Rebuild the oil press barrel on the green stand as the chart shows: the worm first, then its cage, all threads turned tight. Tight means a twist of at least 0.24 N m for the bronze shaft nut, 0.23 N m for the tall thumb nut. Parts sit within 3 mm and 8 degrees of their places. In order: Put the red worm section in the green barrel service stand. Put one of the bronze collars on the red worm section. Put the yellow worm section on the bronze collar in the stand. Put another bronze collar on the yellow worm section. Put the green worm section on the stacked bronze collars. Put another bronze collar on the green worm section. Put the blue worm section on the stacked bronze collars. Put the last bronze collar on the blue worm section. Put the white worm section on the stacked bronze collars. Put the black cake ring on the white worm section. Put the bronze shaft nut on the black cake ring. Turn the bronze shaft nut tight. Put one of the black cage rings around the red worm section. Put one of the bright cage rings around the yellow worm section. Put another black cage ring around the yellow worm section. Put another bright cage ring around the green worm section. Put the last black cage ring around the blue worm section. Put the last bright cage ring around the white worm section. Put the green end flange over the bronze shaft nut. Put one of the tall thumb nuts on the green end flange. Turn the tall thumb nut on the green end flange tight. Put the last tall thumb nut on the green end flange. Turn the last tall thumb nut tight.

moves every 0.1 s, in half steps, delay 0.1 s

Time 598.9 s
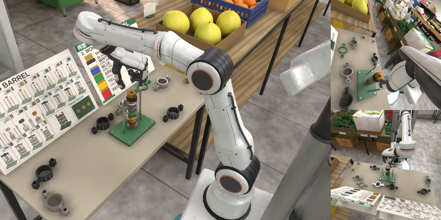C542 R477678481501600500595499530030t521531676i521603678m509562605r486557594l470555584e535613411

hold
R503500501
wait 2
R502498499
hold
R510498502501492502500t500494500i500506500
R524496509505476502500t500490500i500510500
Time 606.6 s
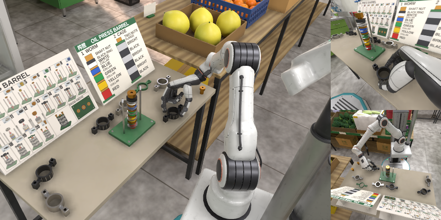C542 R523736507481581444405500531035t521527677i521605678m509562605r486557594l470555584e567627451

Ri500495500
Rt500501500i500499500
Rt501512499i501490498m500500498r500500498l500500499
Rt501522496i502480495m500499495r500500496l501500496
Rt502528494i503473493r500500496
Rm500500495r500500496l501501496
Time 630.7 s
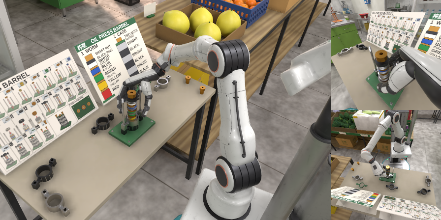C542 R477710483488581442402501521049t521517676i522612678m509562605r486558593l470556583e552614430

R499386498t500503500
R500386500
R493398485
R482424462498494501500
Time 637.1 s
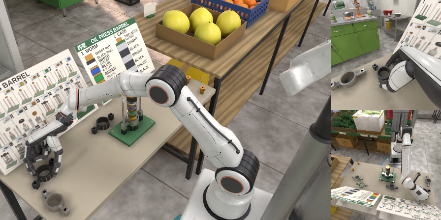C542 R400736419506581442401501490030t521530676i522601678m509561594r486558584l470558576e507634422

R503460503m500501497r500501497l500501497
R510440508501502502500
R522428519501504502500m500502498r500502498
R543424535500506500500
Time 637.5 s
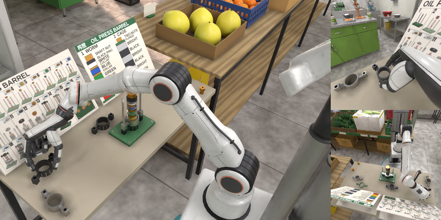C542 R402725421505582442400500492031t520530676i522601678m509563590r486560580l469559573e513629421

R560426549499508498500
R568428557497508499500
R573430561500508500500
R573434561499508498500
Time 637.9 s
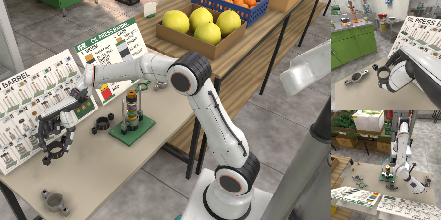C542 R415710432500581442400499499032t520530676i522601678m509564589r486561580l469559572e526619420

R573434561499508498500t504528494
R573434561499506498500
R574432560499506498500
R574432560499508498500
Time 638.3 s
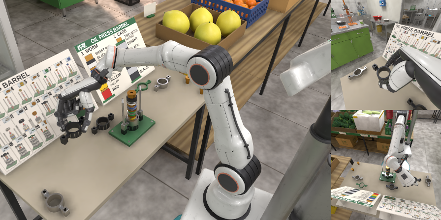C542 R431697445496581442400499506032t520530676i522601678m509564589r486561580l469559572e538613418

R573434561499508498500
R573438561499506498500
R576442564499506498500
R581452566499506498500
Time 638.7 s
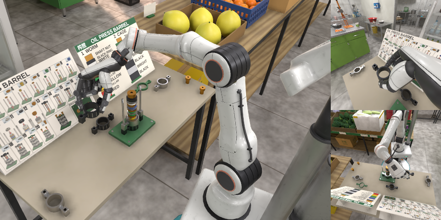C542 R444685456492581442401499512032t520530676i522601678m509564589r486561580l469559572e545610416

R583464569499508498500t505528493
R586480570498508496500
R586490570499506498500
R577498566499506498500
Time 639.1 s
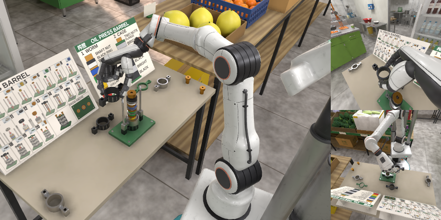C542 R464679473488581443402499520031t521530676i522602678m509564589r486561580l469559572e553609417

R566502557501506497500
R551504543
R538502529
R521500517499498498500
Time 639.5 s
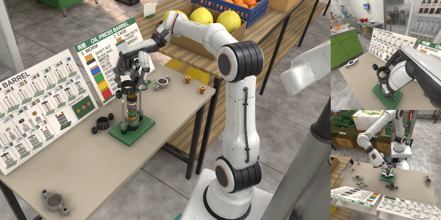C542 R476680482486581443403499523031t521530676i522602678m509564589r486561580l469559572e555610421

R510498507
R503498501
hold
hold
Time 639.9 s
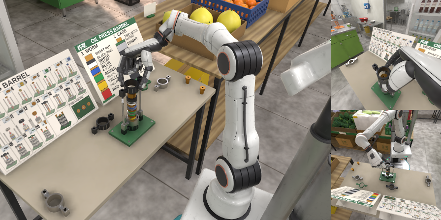C542 R477680483487581443402500522031t521530676i522602678m509564589r486561580l469559572e555610422

hold
hold
R501498497
R500498496
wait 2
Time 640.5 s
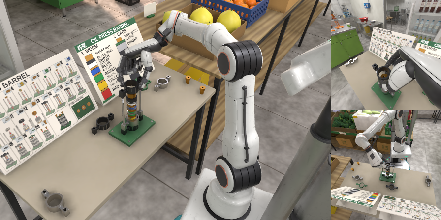C542 R477680483487581443402500522031t521530676i522602678m509564589r486561580l469559572e555610422

R502496499
hold
R502502499499502498500
R504506498497504499500
R504508498
R502508499500502500500
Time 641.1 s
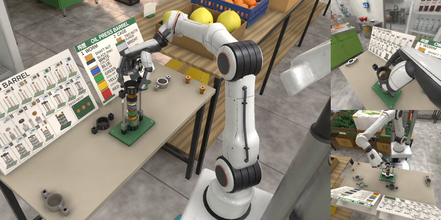C542 R477682483487580442403501524031t521530676i522602678m509564589r486561580l469559572e555610422

R502510499
R502512499
R502514499
R502514499
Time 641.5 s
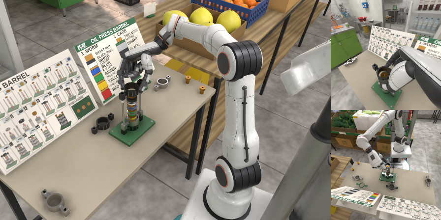C542 R477685483487581442403501524031t521530676i522602678m509564589r486561580l469559572e555610422

hold
R502500499
hold
hold
R499504498
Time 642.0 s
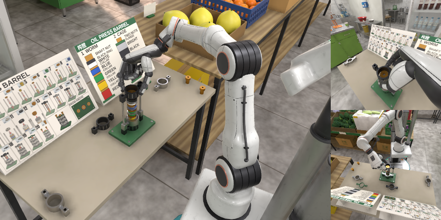C542 R477686483487581442403501524031t521530676i522602678m509564589r486561580l469559572e555611422

R499512498
R502514499
R502512499
R502512499
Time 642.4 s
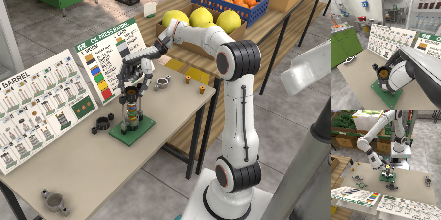C542 R477689483487581442403501524031t521530676i522602678m509564589r486561580l469559572e554611423

R502512499
hold
hold
R501496497
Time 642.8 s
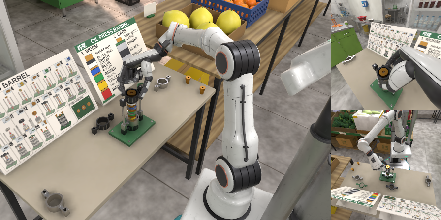C542 R477692483487581442403501524031t521530676i522602678m509564589r486561580l469559572e554611424

hold
R501500497
R502510499
R502526499
R500542500
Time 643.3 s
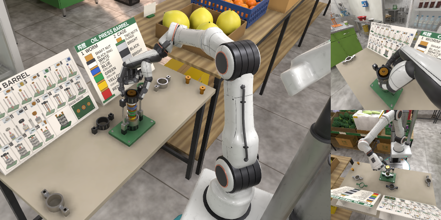C542 R477694483487581442403501524031t521530676i522602678m509564589r486561580l469559572e554611425

R502554499
R502560499
R501560497
R501554497
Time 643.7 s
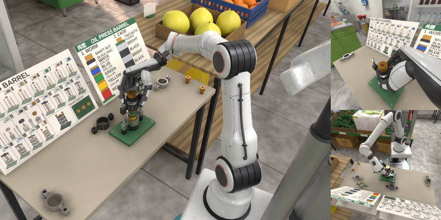C542 R477706483487580442403501524031t521530676i522602678m509564589r486561580l469559572e552614429

R502542499
R502530499
R502524499
R501516497
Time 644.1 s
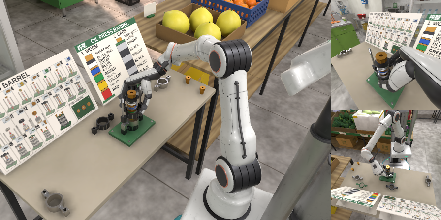C542 R477715483486580442403501524031t521530676i522602678m509564589r486561580l469559572e551615432

R502512499
R500504500
R502500499
R501498497
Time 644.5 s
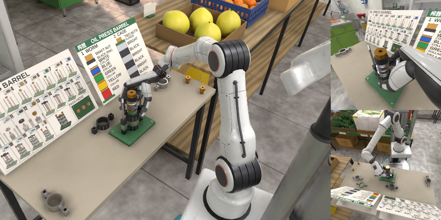C542 R477718483486581442403501524031t521530676i522602678m509564589r486561580l469559572e551616433

hold
R501500497t503521496i502479496
Rt501507499i500493499
Rt500499500i500501500
Rt500499500i500501500
Rt500499500i500501500
Rt500498500i500502500
Rt500495500i500505500m500499502r500499502l500499502
Rt500491500i500509500m500499508r500496504l500499504
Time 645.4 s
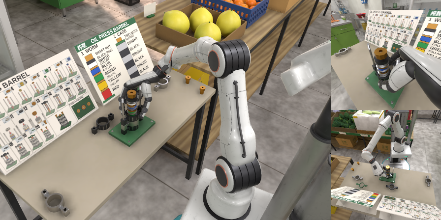C542 R477718483486581442403501524037t521527677i521605678m509564589r486560580l469559573e551616433

Ri500506500m500499508r500498508l500498504
Rt500497500m500500509r500499506l502496505
Rm499500508r500500504l501497505
Rt500501500r500500503l501499504
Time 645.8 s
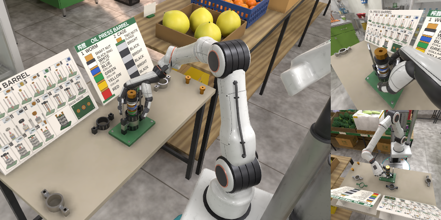C542 R477718483487581442403501524047t521519677i521612678m509562602r486557588l470555579e551616433

R500494500m500500504r500500503
R502474499r500500503l501500503
R501450497r500500503
R501426497r500500503l500500502
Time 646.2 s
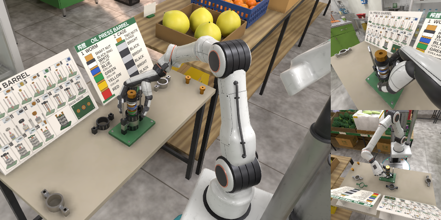C542 R477713483486581442403501524046t521520677i521612678m509562605r486557592l470555583e552615431

R501410497l500501501
R502396499
R498392496
R492400484502504499500
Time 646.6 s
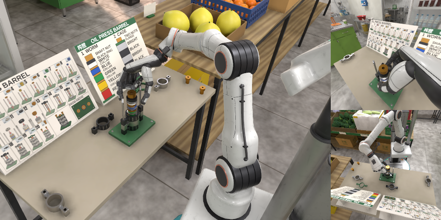C542 R477695483486581443403501525046t521520677i521612678m509562605r486557594l470555584e554612425

R484414466504508498500
R474444444510518498500
R464472428515526495500
R459486417515530495500
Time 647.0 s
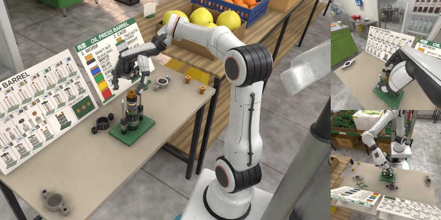C542 R471680473482585451407501537046t521520677i521612678m509562606r486557594l470556584e560605405

R458492418515532493500
R459498422515532493500
R459500422513532494500
R464506426511530495500
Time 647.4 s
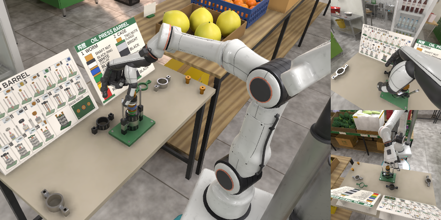C542 R461679457477590464418502558046t521520677i521612678m509562606r486557594l470556584e571604386

R464510433509526496500
R468512440505524497500
R470516445504524498500
R474518448504522498500
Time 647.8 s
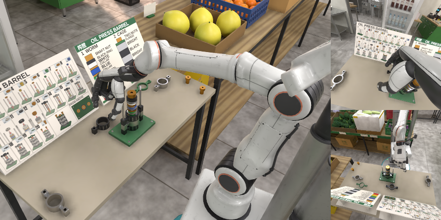C542 R454682444474593473431501572046t521520677i521612678m509562606r486557594l470556584e581606382

R473520451504522498500
R474522453502522499500
R474526453500522500500
R474528453500522500500
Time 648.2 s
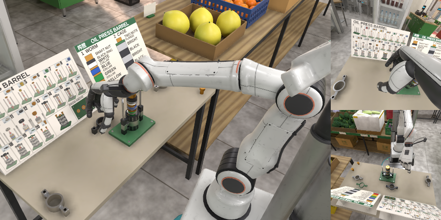C542 R448687434471593479444501583046t521520677i521612678m509562606r486557594l470556584e583606385

R473530451500522500500
R472534449501524502500
R469536444499528503500
R467538438497530503500
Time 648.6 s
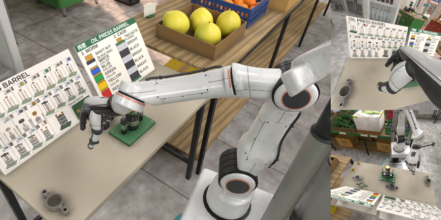C542 R441694422467593485460500592046t521520677i521612678m509562606r486557594l470556584e578605390

R463540435498530505500
R463542435497530508500
R463542435498530510500
R465544435496532511500
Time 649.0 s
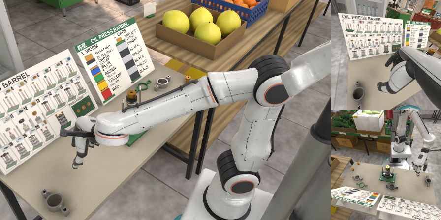C542 R432703409459591493482499598046t521520677i521612678m509562606r486557594l470556584e563604391

R464544433497530512500
R467544434497530512500
R468546436498530514500
R470550439499530516500
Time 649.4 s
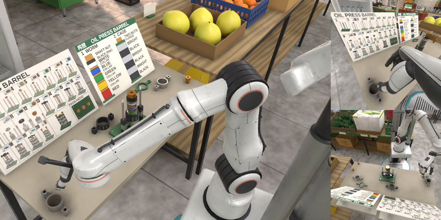C542 R424713395450587504506499600046t521520677i521612678m509562606r486557594l470556584e544607385

R472556445501528517500
R480556456500524515500
R488548475500512509500
R496534491
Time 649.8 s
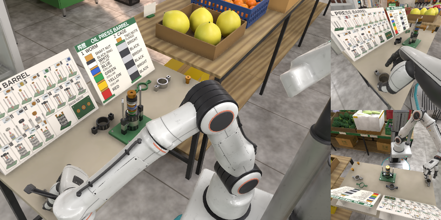C542 R418724386443581514524499597046t521520677i521612678m509562606r486557594l470556584e529615375

R500520500
R503508501
hold
hold
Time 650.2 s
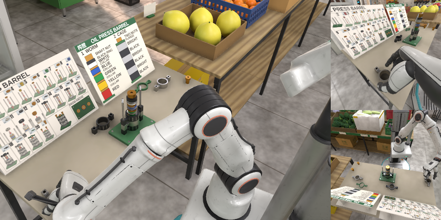C542 R418727385443581514523500597046t521520677i521612678m509562606r486557594l470556584e527615375

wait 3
R502498504
hold
R502498504
hold
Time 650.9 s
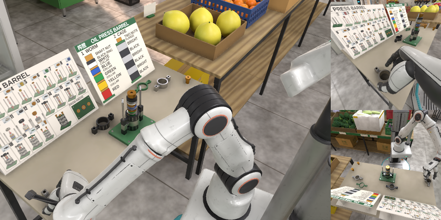C542 R418727386443581513523500597046t521520677i521612678m509562606r486557594l470556584e527615375

hold
R503512505
R504524509
R504530509
R503524505501500502500
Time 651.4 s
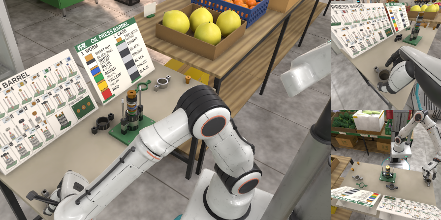C542 R419731387444581513523500597046t521520677i521612678m509562606r486557594l470556584e525616375

R502522504
R503518501
R503508501
hold
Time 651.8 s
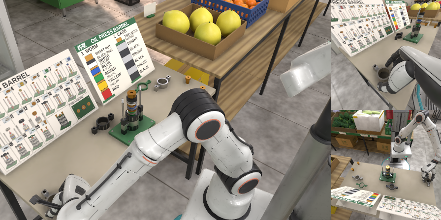C542 R419736387443581514523500597046t521520677i521612678m509562606r486557594l470556584e523618374

hold
Rt500506500i500495500
hold
Rt500505500i500494500
Rt500504500i500494500
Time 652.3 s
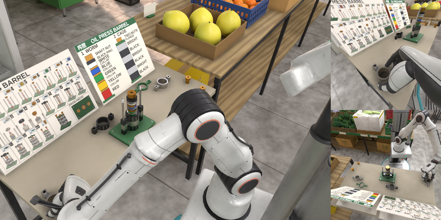C542 R419736387443581514523500597039t521525677i521608678m509562606r486557594l470556584e523618374

Rt500504500i500494500
Rt500499500i500494500
Ri500494500
Rt500507499i500494499m500500499r500500499
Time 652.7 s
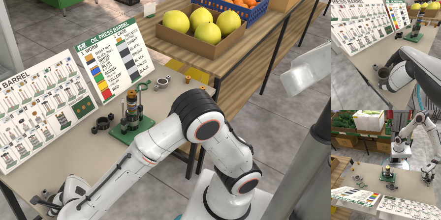C542 R419736387443581514523500597035t521525677i522601679m509562605r486557594l470556584e523618374

Rt501518497i502484496m500500496r500500496l500500497
Rt502528494i503476493m500499495l501500496
Rt502529494i503474493m500500495r500500496l501501496
Rt502529494i503473493m500500495r500500496l501501496
Rm500500496r500500496
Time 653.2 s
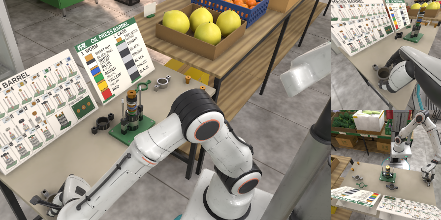C542 R419736387443581514523500597032t521528676i522600678m509562600r486557590l470556580e523618374

Rm500500496r500501496l500501497
Rm500500496r500501496l500501497
R503490501m500500496r499501496l500501497
R503474501m500500496r499501496l500501497
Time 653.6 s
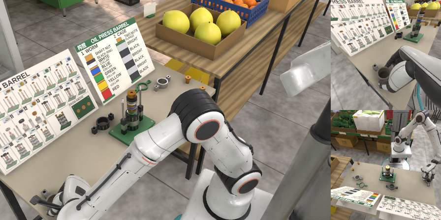C542 R419736387443581514523500597032t521528676i521600678m509562594r486558584l470558576e524618374

R507454506498504501500
R513440514500510500500m500501497r500502498l500501498
R526434528500518500500
R541436545500528500500
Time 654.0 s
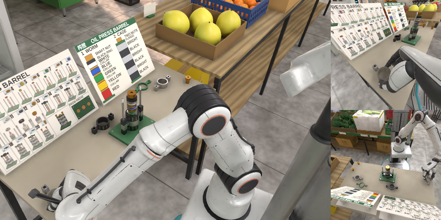C542 R420726389444581516528500596032t520528676i521600678m509563590r486560580l469559573e529614377

R551442558500536500500t504528494m500501500r499502499
R554450563501538502500
R555454567501538502500
R558454568502538499500
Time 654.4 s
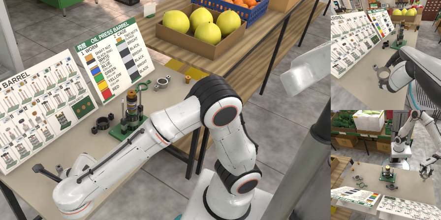C542 R432715402449581529551501586032t520528676i521600678m509564589r485561580l469559572e535611381

R555454567502540499500
R555454567502540499500
R556454569502540499500
R556454569502538499500
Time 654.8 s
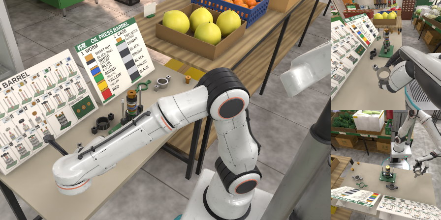C542 R444705417460581542573500569032t520528676i521600678m509564589r485561580l469559572e539609386

R554454568502538499500
R554452570502540499500
R554452570503540501500
R554454570502540499500
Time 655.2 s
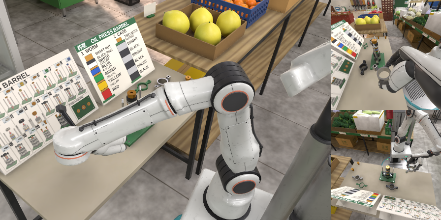C542 R457695432473582551589501546032t520528676i521600678m509564589r485561580l469559572e543607390

R555454571502540499500
R553456570504538498500
R552456573504538498500
R549458577504540498500
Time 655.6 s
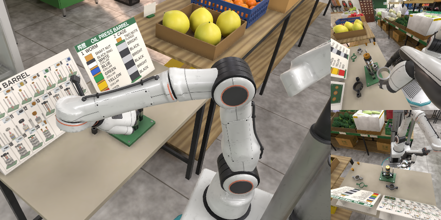C542 R469686447488582557598500520032t520528676i521600678m509564589r485561580l469559572e544607394

R539464583502540499500
R527472591502538499500
R514484593504536498500
R503494587504532498500
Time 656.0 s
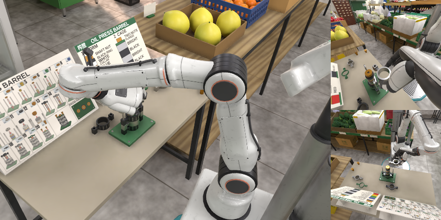C542 R478679465504582557600500492032t520528676i521600678m509564589r485561580l469559572e537610400

R494500573504522498500
R494502554504510500500
R497500532
R498496514
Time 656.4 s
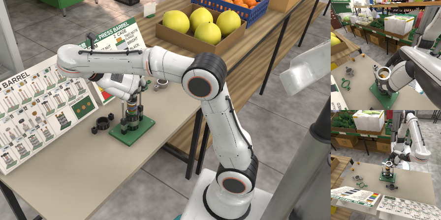C542 R477680479513581557597499478032t520528676i521600678m509564589r485561580l469559572e530614407

R500496504
hold
hold
hold
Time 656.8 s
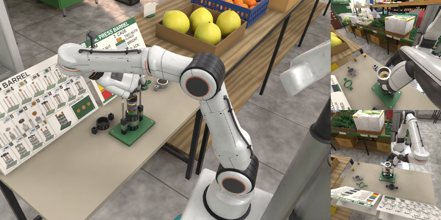C542 R477680480513581557598500478032t520528676i521600678m509564589r485561580l469559572e530614407

hold
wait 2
R503498497
hold
hold
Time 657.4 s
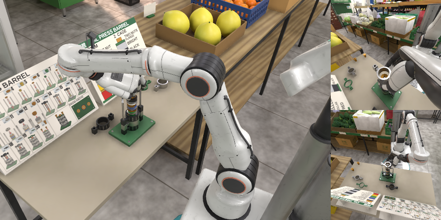C542 R477680480513581558598500479032t520528676i521600678m509564589r485561580l469559572e530614407

hold
R502502499500502500500
R502506499502504499500
R503508501
R503508501
